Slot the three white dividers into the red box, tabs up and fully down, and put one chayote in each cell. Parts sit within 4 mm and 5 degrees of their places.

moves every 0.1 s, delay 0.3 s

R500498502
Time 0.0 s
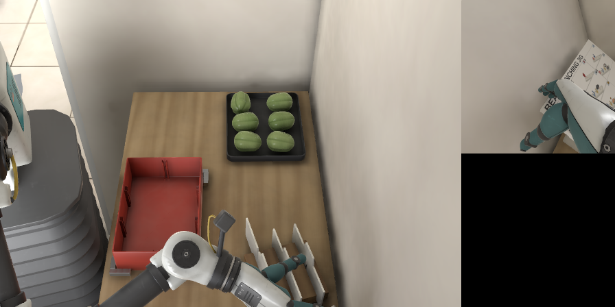C548 R531709365586537534538497408096t515488623i521606624m504606625r487607622l472604602e413720340

hold
Ri501500500r500489501l500498501
R500499501i502500500m501500500r500458494l502476507
Rm502500500r502436467l506446496
Rm502500500r503447447l507438468
Ri501500500r502475452l504461454
Rl501487464
Rl501500483
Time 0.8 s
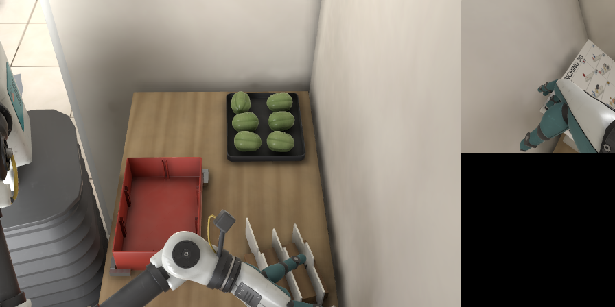C548 R531709365586537534538497408096t515488623i523605624m505606625r488552605l476565606e412720339

Rt500501500i500499500m500499500r500500498l501500495
R500496501497500502500t500512501i500485501m500488500l501500496
R500493499494499504500i500485501
R500488497490498507500t500514501i500487500m500488500
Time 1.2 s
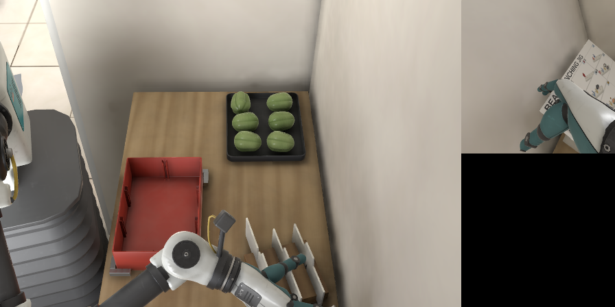C548 R531709365586537534538497408096t515488623i524605624m506606625r490540567l478539562e412720339

R500486496487497510500t500512500i500489500m500488500
R501484495485496511500t500513500i500488500m500488500
R501484495485496511500t500513500i500488500m500488500
R501485494485496511500t500512500i500488500m500488500
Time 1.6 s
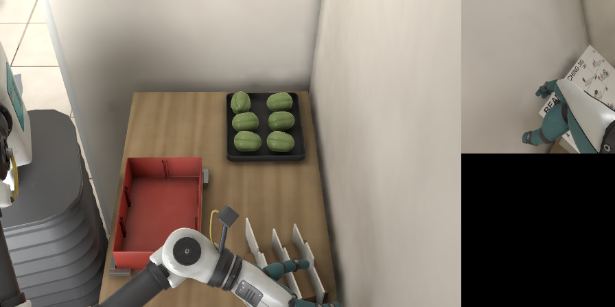C548 R531706363581549531541489409071t515504624i524588625m506591625r490540566l479539560e415713335

R501485495485496511500t500510500i500488500m500488500
R501487494486496511500t500509500i500488500m500488500
R501488494486495511500t500509500i500495500m500488500
R501488493485495512500t500510500i500495500m500495500
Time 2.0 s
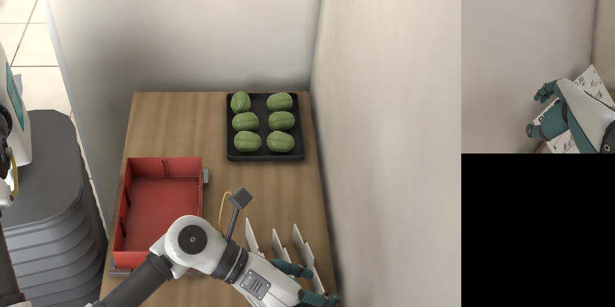C548 R531702360572565524548479415044t515517624i524574625m506578625r490540566l479539559e420704331

R501489493486494511500t500503500m500495500
R501490494486494511500t500504500
R501490493486494511500t500503499i500498499m500497499r500501499
R501492493486493511500t501510497i499495498m500494498r500501498l500501498
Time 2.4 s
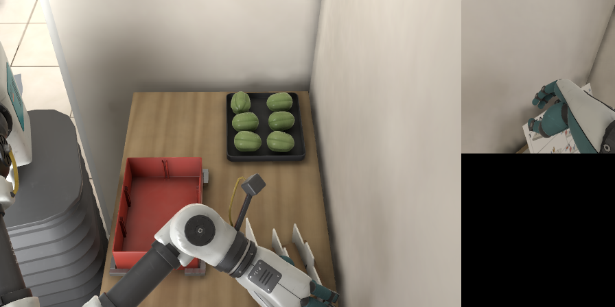C548 R530698356558580514558472423023t515527625i524565626m506566626r490540566l479539559e425704334

R501493493487493510500t500503499i500498499m500498499r500500499l501500500
R500493493488494509500t500506499i500497500m500497499r500500498l500500499
R500494495490495507500t501508498i500496500m500496499r500500497l500500497
R500496496492496505500t501508498l501500497
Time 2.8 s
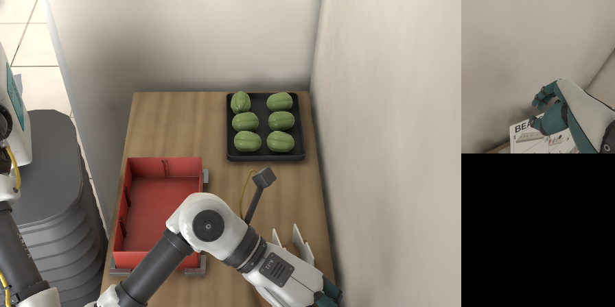C548 R530695352544590503569468436013t516533623i523561624m506561624r490540565l479539558e432707339

R500497498494497504500t499494502i500504501m500504502r500500502l500500502
R500497499r500500502l501499502
Rr500500502l500500503
Rm500502500r500500501
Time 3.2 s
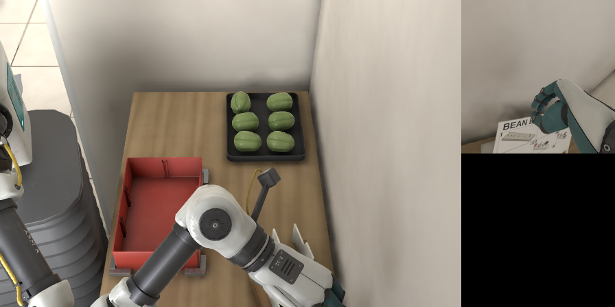C548 R530694349535594493577467445003t516540622i523558624m506558624r490540563l479539557e436708343

hold
Rr500500501
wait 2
R499497502
R499496503
hold
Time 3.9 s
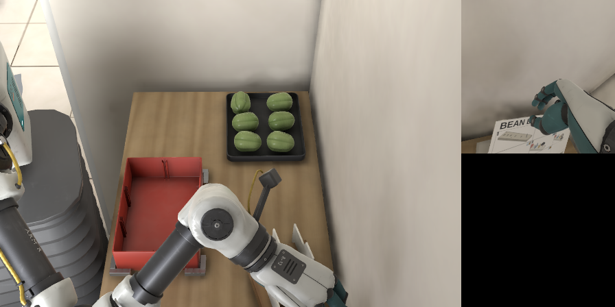C548 R530694349534594492577467446018t515531625i523563625m506564625r490540566l479539560e436708343

hold
hold
B500501501
B497506504
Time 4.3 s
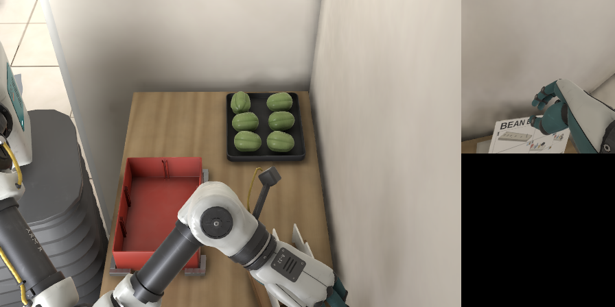C548 R530693349534594492577467446018t515531625i523563625m506564625r490540566l479539560e437708343

B494514510
B490522516
R496495506499500500500 B487530521
B484537525
B481543530
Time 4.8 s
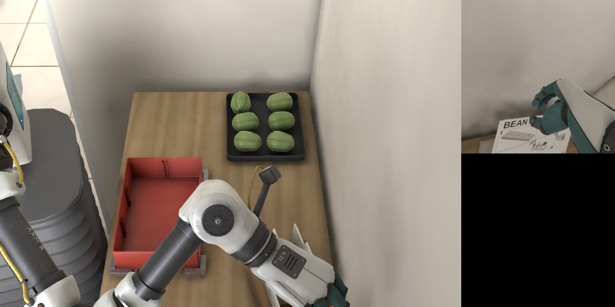C548 R530694354534594494579468447018t515531625i523563625m506564625r490540566l479539560e436709350

B478547534
B477550536
B476552537
B475554539
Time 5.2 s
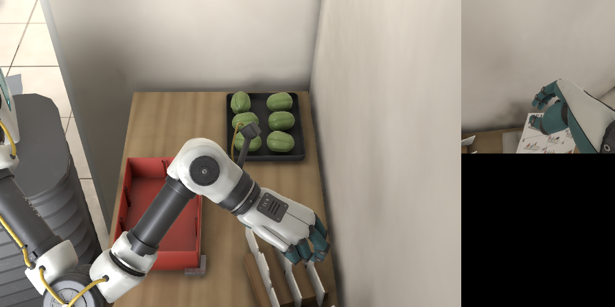C548 R523694387534594496583468455018t515531625i523563625m506564625r490540566l479539560e431709371

B475554539
B476552538
B477550536
B478547534
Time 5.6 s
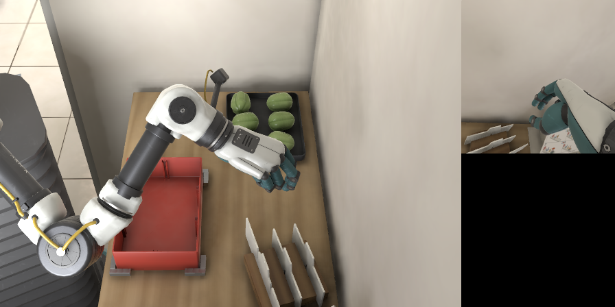C548 R514694418535594500587468464018t515531625i523563625m506564625r490540566l479539560e423709396

B480543531
B483537526
B487530521
B490523516
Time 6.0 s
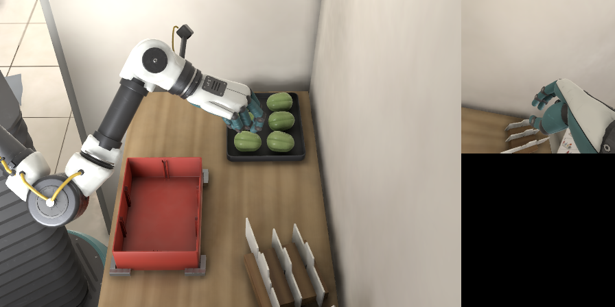C548 R500693451535594503591467474018t515531625i523563625m506564625r490540566l479539560e412708418

B494515511
B497507505
hold
hold
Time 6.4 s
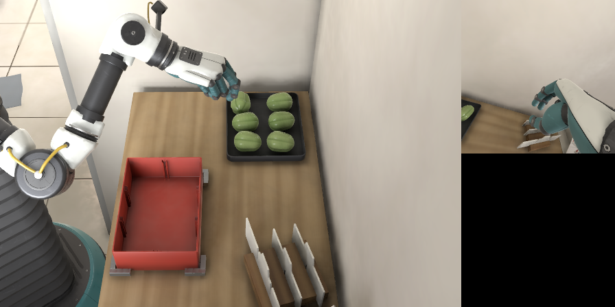C548 R490693469534594505592467479018t515531625i523563625m506564625r490540566l479539560e406708428

hold
hold
hold
hold
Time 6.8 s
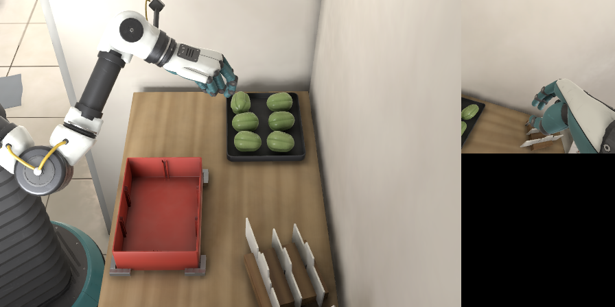C548 R491694468534594506592468479018t515531625i523563625m506564625r490540566l479539560e406708429

hold
hold
R503506493496499501500
R506515486491497502500
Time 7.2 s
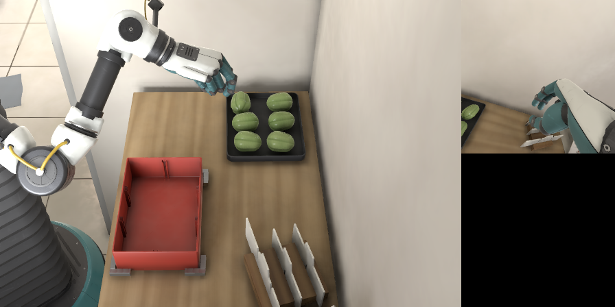C548 R490693469534594506592467480018t515531625i523563625m506564625r490540566l479539560e406709429

R508523479486496503500
R510527475484495504500
R512529473483495504500
R512530473483494504500
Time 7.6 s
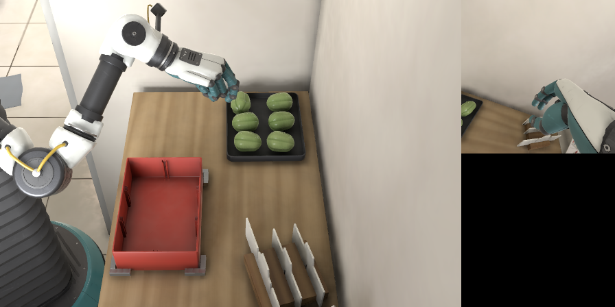C548 R492699464532595496594468486018t515531625i523563625m506564625r490540566l479539560e404707424

R511530473482494504500
R511531472482495504500
R512531472482495504500
R512531473483495504500
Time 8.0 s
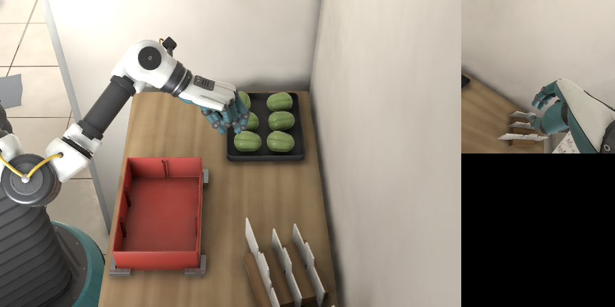C548 R497711453527594478596472499018t515531625i523563625m506564625r490540566l479539560e401706419

R511531473483495504500
R511532472483494504500
R511531472482494504500
R511531472482495504500
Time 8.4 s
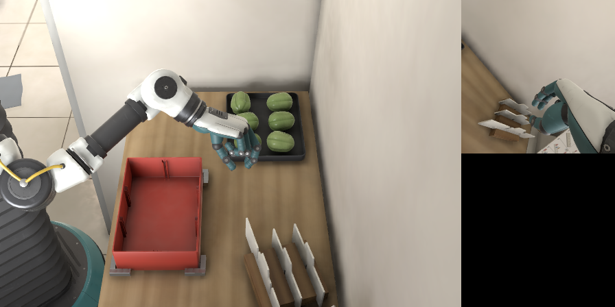C548 R502726438523586455597481514018t515531625i523563625m506564625r490540566l479539560e399711421

R510530473483495504500
R509528475484495503500
R508524478486495503500
R506520483489496502500
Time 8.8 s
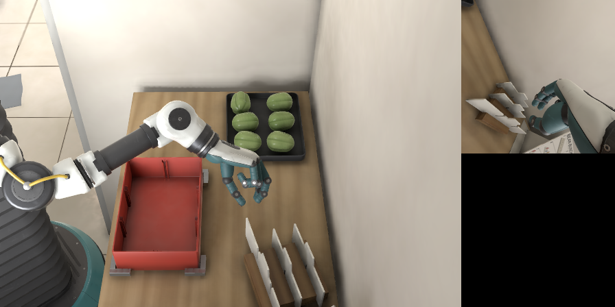C548 R507739426522574437596493525018t515531625i523563625m506564625r490540566l479539560e398716426

R504514487492497502500
R502509491494498501500
R501503495
hold
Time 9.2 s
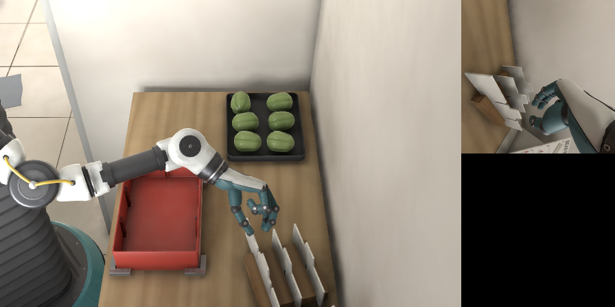C548 R510747418523564427595501531018t515531625i523563625m506564625r490540566l479539560e398719430

hold
hold
hold
hold
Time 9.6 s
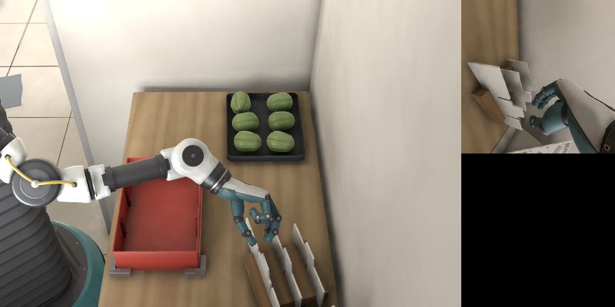C548 R511749416524562425595502532018t515531625i523563625m506564625r490540566l479539560e398720431

R499497500
hold
hold
R498498500
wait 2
R501508496
R503517491
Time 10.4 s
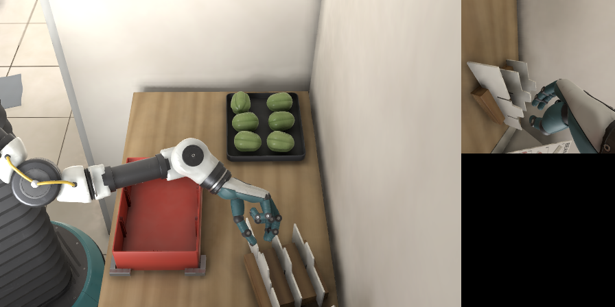C548 R511749416524562425595502532018t515531625i523563625m506564625r490540566l479539560e398719431

R503521490
R502518491
R501515493
R500512494
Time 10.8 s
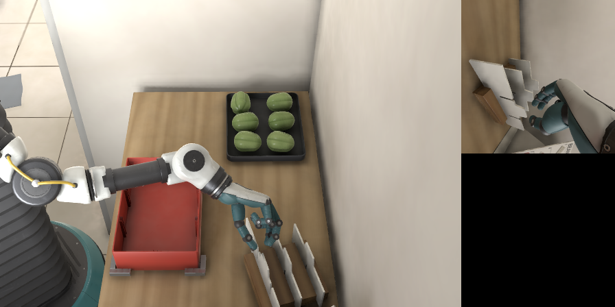C548 R512755413524562425595502532018t515531625i523563625m506564625r490540566l479539560e399720433

R499507497
hold
hold
Rt500506500i500495500m500495500
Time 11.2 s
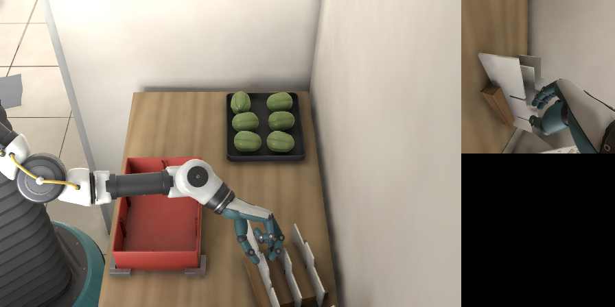C548 R513761410524562425595503532018t515531625i523563625m506564625r490540566l479539560e400721435

hold
Ri500494500m500495500
Rt500505500i500494500m500495500
Rt500505500i500494500m500495500
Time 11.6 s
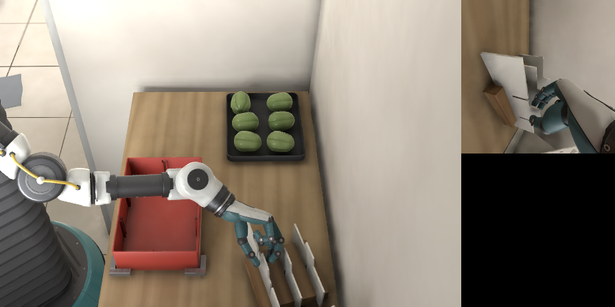C548 R513761410524562425595502532011t515534625i523560626m506560625r490540566l479539560e399721435

Rt500505500i500494500m500495500
Rt500501500i500499500m500495500
Rt501505498i500497498m500499499
Rt501510496i499495497m500498498r500500498l500500499
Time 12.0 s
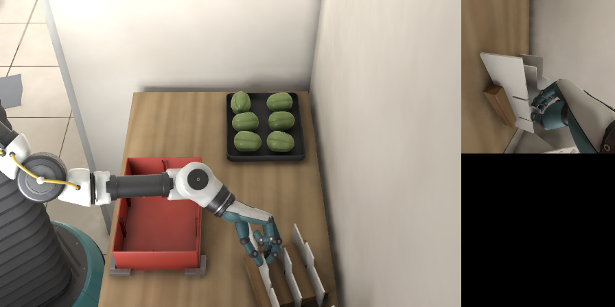C548 R513761410524562425595502532002t515538625i524555626m506555626r490540566l479539560e399721435

Rt501515495i499493497m500497497r500500497l501500497
Ri498493498
Rm500495498r500500497
R498493501t501512496i498492497r500500497l501500497
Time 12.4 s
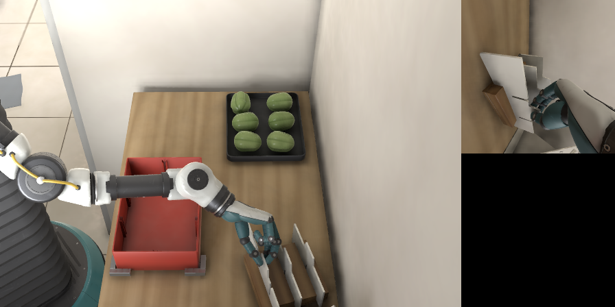C548 R513761410524562425595502532000t515539624i524555625m506554625r490540564l479539558e399721435

R498484500
R499476500r500500497
R499472500r500501497l500500498
R498466501
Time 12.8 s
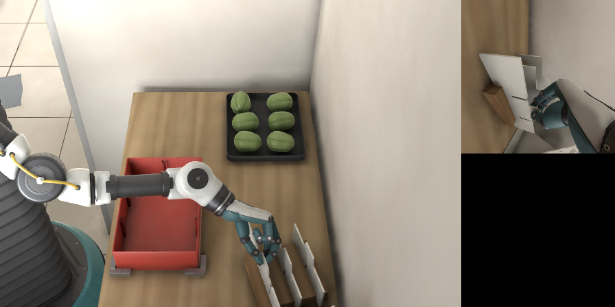C548 R513759410524562425595502532000t515540625i524554626m507554625r490540561l479539555e399720434

R497457501
R491453506500501500500r500501498l500501498
R479457515501503500500
R467469524501505500500
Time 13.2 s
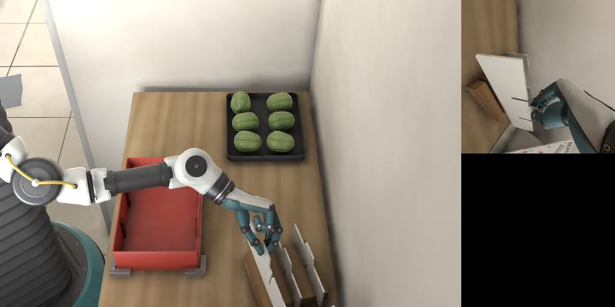C548 R513746410524562425595502532000t515540625i524554625m507555625r490541558l479539553e399716428

R458482530501506500500r499501499l500501499
R454493533501506501500
R453496535502506501500
R454497534502507501500
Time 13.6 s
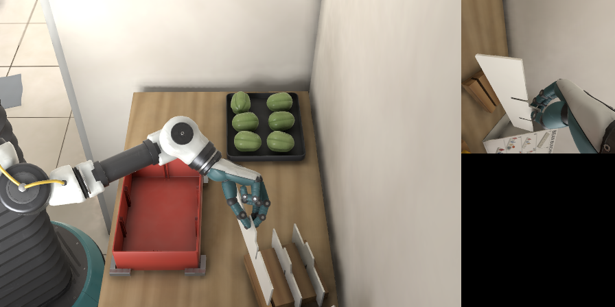C548 R501733419520562425596501527000t515540625i524554625m507555625r490541557l479540551e395712418

R454497534502507501500
R454498534502507501500
R454497535501507501500
R455497534501507501500
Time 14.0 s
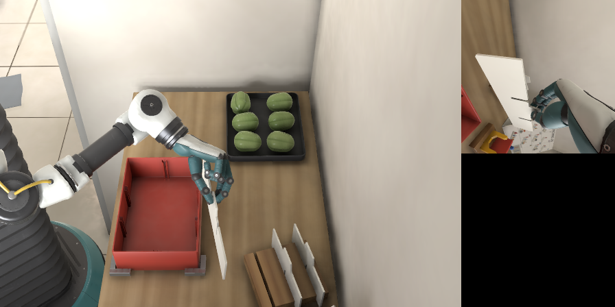C548 R482732432514564425598502519000t515540625i524554625m507555625r490542556l478541551e390716417

R456497534501507501500
R461500530501506500500
R468506525501505500500
R478512516
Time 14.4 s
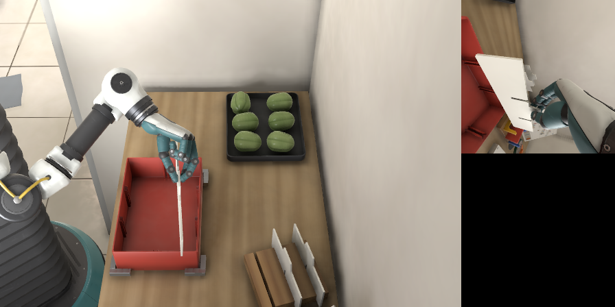C548 R462731448506566425600502509000t515540625i524554625m507555625r490542556l478541551e384732432

R489515509
R496512503500501501500t502512496i498494498m499494497r500501499l500501500
hold
hold
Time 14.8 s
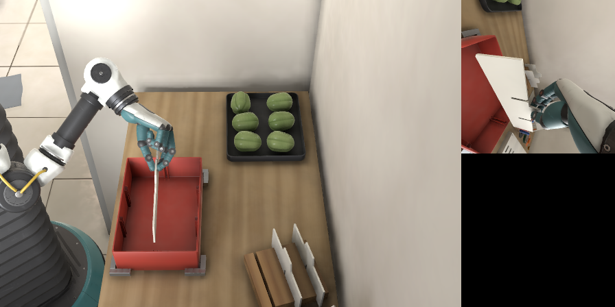C548 R454736453504567425600502506000t515540625i524554625m507555625r490542556l478541551e377740444

hold
hold
hold
R499499501
R500499502
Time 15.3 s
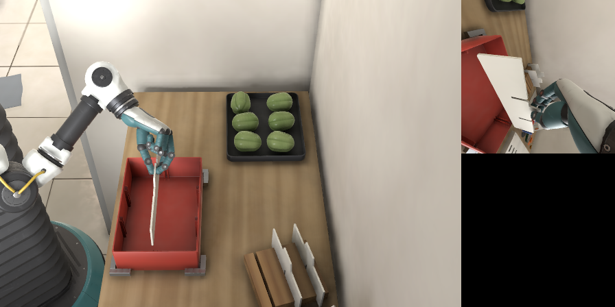C548 R454737453502567426600503506000t515540625i524554626m506554625r490543556l478542551e376741444

hold
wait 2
R499505501500500496500
R499510501500501494500
R499513501500501495500
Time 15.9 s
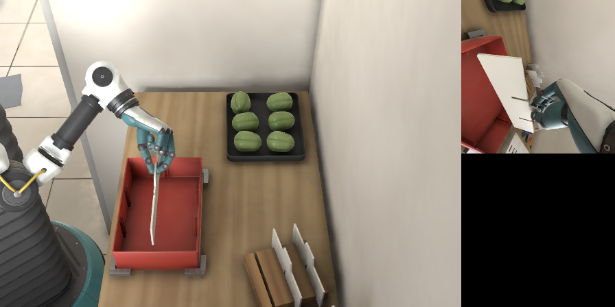C548 R455737454502567426600503506000t515540625i524554626m506554625r490543556l478542551e376741445

R499511501
R500509499
R500506497
R500504498
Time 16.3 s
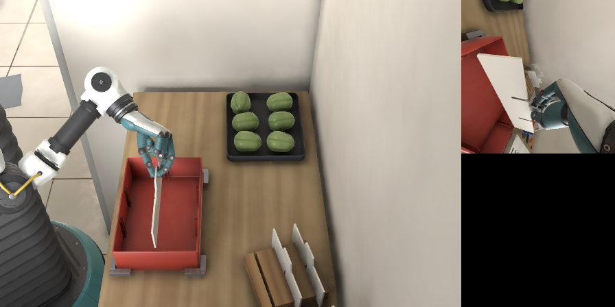C548 R455742454506567426600496505000t515540625i524554626m506554625r490543556l478542551e372743445

R499503500499500500500
R499503502497500500500
R499504503497500500500
R499506505497499500500
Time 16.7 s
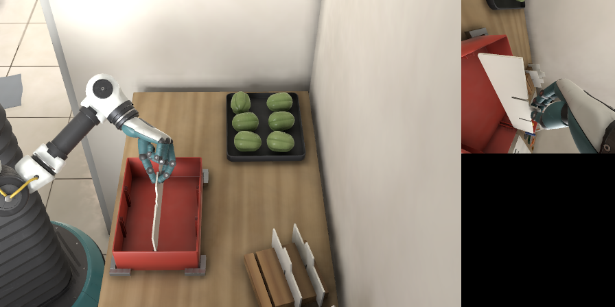C548 R455745453506567426600496505000t515540625i524554626m506554625r490543556l478542551e370743443

R499506505496499500500
R499504504
hold
hold
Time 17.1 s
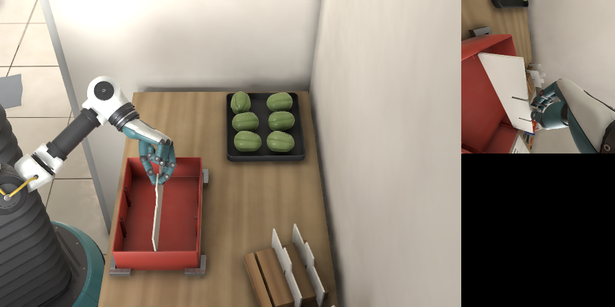C548 R455747454506563423600497505000t515540625i524554626m506554625r490543556l478542551e368744447

hold
hold
R499507500
R499516500500500499500
R498521501
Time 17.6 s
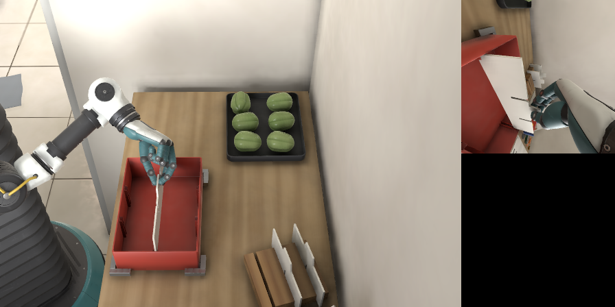C548 R455748454506562422600497506000t515540625i524554626m506554625r490543556l478542551e368745448

R498521501499500499500
R499517501499500499500
R500514501
R500511501
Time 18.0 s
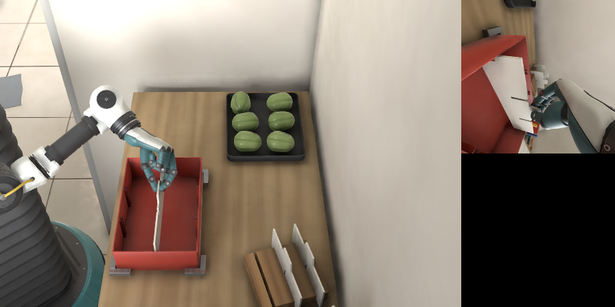C548 R454756454507562421600496505000t515540625i524554626m506554625r490543556l478542551e364746448

R499509501
R499504501
hold
hold
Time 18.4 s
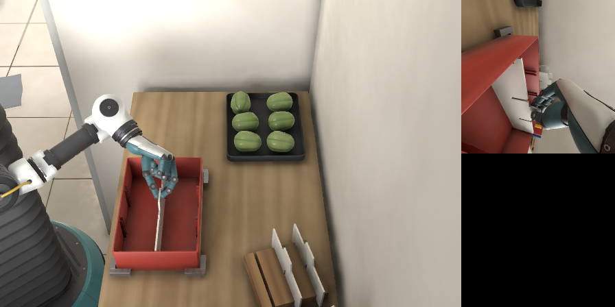C548 R455762454507561421600496505000t515540625i524554626m506554625r490543556l478542551e362746448

Rt502509497i499495498m500496498
Rt501503499i500498499m500498499
Rt500499500i500501500m500501500
Rt500497500i500503500m500503500
Rt500495500i500505500m500505500
Rt500493500i499507500m500507500r500498504l501498503
Rt500495500i499505500m500504500r500499503l501497504
Rr500498507l500499504
